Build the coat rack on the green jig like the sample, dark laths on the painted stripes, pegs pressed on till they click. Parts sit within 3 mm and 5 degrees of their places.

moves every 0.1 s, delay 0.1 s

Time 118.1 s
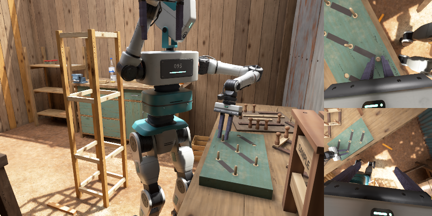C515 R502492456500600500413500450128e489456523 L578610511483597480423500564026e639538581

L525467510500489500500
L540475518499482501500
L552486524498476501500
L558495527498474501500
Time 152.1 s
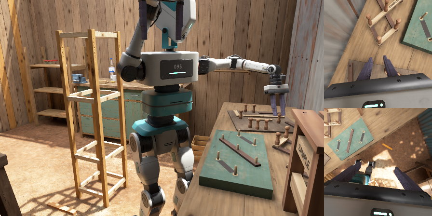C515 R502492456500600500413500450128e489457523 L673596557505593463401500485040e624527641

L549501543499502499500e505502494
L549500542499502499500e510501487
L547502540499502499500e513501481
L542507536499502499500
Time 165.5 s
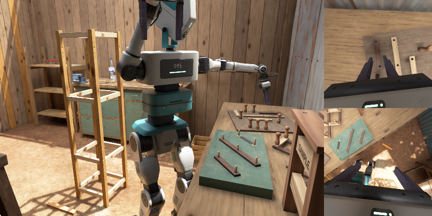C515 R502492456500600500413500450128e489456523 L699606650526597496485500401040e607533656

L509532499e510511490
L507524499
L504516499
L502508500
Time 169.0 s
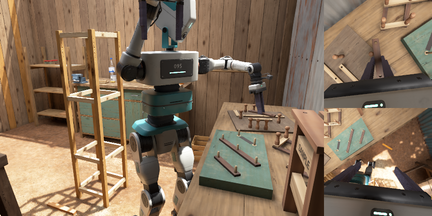C515 R502492456500600500413500450128e489456523 L648596565518597482426501433025e616529650

L462500449499513501500
L461500449499513501500
L461500449499512500500
L461499449500512500500
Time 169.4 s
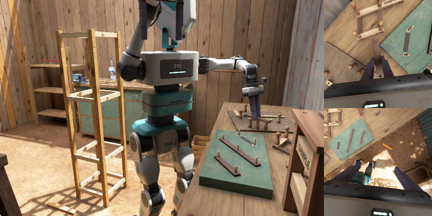C515 R502492456500600500413500450128e489456523 L632596542513597478414500449025e630527632

Re500500500 L461500450500513501500e520494439
L465502455499512501500
L470504462499510500500
L479511475499507500500
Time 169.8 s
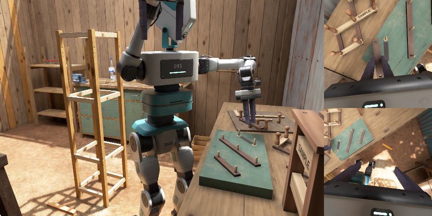C515 R502492456500600500413500450128e489456523 L615596521509597476406500465025e639526606

L489516486
L496512495
L499504499500501500500
hold
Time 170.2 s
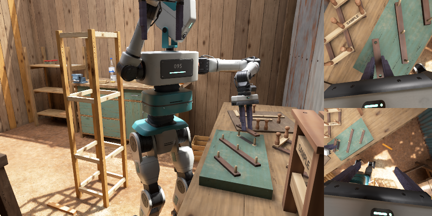C515 R502492456500600500413500450128e489456523 L609602513508597475404500471025e640527595

L500499500500500500500
L500500500
L500505501
L500509501
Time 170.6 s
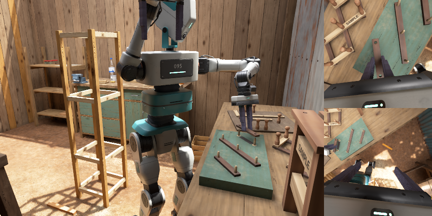C515 R502492456500600500413500450128e489456523 L609602513507597475404500472025e640527595

L501509500
L500507500
L500506500
L500507500
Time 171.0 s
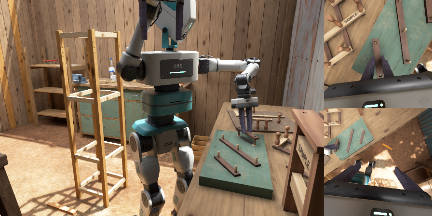C515 R502492456500600500413500450128e489456523 L609605513507597475404500472025e640528595

L500511500
L500514500
L500514500
L500513500
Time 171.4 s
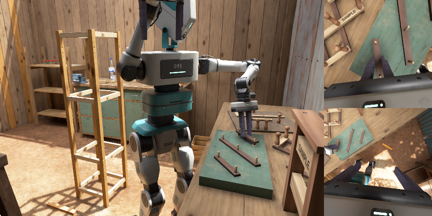C515 R502492456500600500413500450128e489456523 L609610513507597475404500472025e640530594

L500509500
L500505500
L500502500
hold
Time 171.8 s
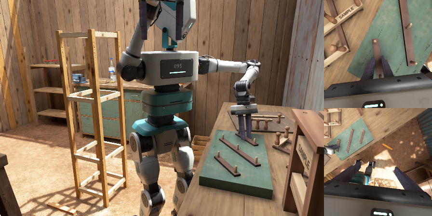C515 R502492456500600500413500450128e489456523 L609614513507597475404500472025e640532594

hold
L500500500
hold
hold
hold
L500500500500500500515
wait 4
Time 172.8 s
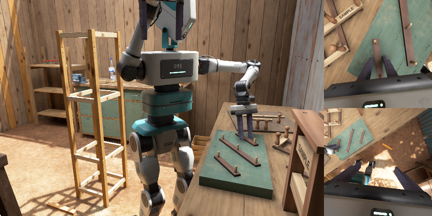C515 R502492456500600500413500450128e489456523 L609614513507597475404500472040e640532594

hold
L500495500
L500483500
L503471503500498500500
L510465510500496500500
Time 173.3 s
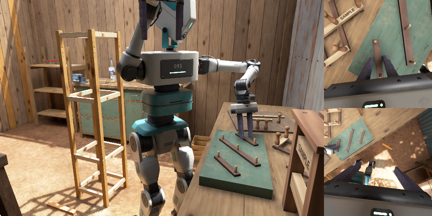C515 R502492456500600500413500450128e489456523 L609610513508596475404500472040e640531595

L520467520500492500500
L531477534501487500500
L539488545501484500500
L540496549500483500500
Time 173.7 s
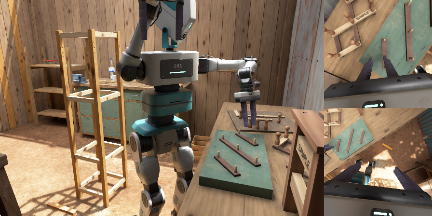C515 R502492456500600500413500450128e489456523 L618597522511597476408500460040e639527608

L539500551500482500500
L538501552501481500500
L537500553501482500500e470502549
Re500501499 L535500554500482500500e468505545
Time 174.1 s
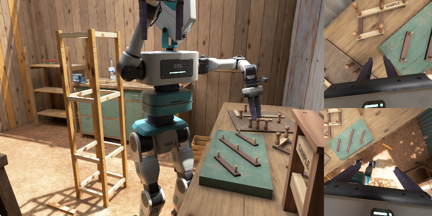C515 R502492456500600500413500450128e489456523 L634596544516597480422500437040e629527633

L533500555500482500500e466505539
L530500556501482500500e466503535
L529501558501481499500e465502531
L527500559501481499500e466502526
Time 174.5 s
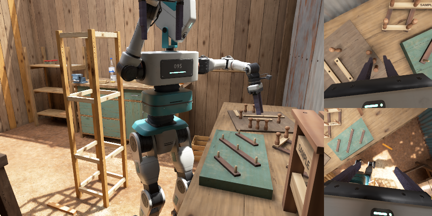C515 R502492456500600500413500450128e489456523 L649596569520597484442499418040e614529651

L525500559501482500500e469501521
L523501559501482500500e470499519
L521503557500483500500e471501516
L517505552500485499500e476503511
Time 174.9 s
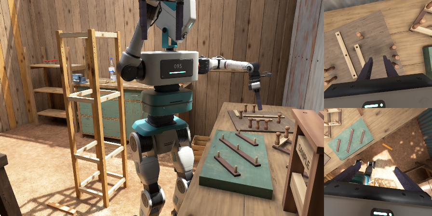C515 R502492456500600500413500450128e489457523 L659596594524597491467500406040e599530661

L513511542501488499500
L508517527501492500500
L504517514501496500500
L501510505
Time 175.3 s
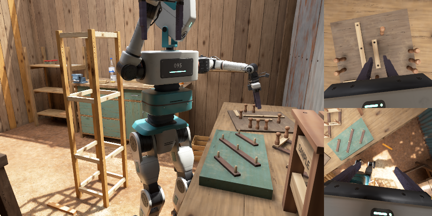C515 R502492456500600500413500450128e489456523 L665601613525597496485499401040e592530665

hold
hold
hold
L504514499
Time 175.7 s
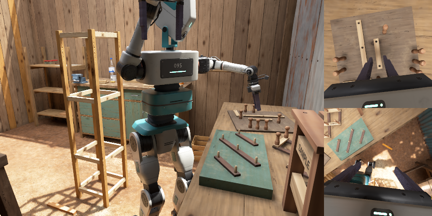C515 R502492456500600500413500450128e489456523 L665603614526597496486500401040e591530665

L508529499e509507496
L510534499
L509532498
L506525498
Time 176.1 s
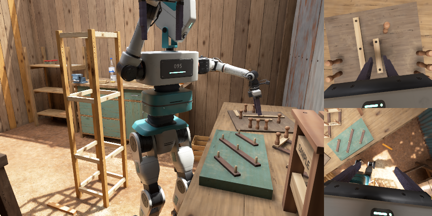C515 R502492456500600500413500450128e489456523 L668613614525597497486500401040e595532664

L504517499
L502508500
L501502500
hold
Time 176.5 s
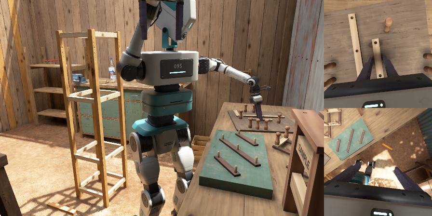C515 R502492456500600500413500450128e489456523 L670621613526597497486500401040e598533662

L500500500500500500460
hold
hold
hold
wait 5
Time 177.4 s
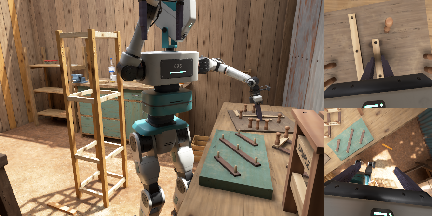C515 R502492456500600500413500450128e489456523 L670621613526597497486500401025e598533662

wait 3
L500486500e496501502
L500470500e493497504
L499457499e493495504
L498452496500502500500e493495504
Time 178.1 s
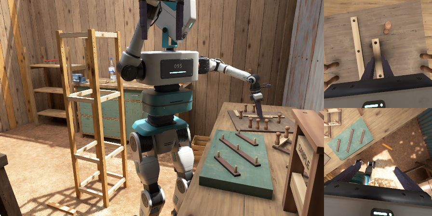C515 R502492456500600500413500450128e489456523 L670615613526597496486500401025e597532663

L491459482500512500500e498496501
L484471466500521500500e503496499
L479484458500525500500e508499496
L477493457500526501500
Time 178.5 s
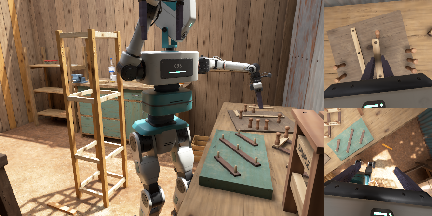C515 R502492456500600500413500450128e489456523 L666598606525596492470500405025e596531663

L477498458500527501500
L476499459500527500500
L474499459499527500500e515501490
L474500460499527500500e515503491
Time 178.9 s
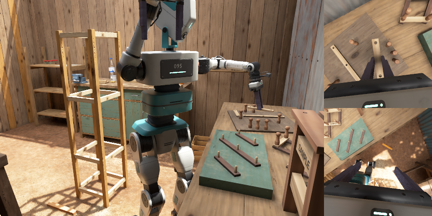C515 R502492456500600500413500450128e489456523 L658596589521597485439501421025e601529661

L473500461500526501500e519501488
L471500462500526501500e521499485
L471500463500527500500e521498484
L470501464499527500500e522499480
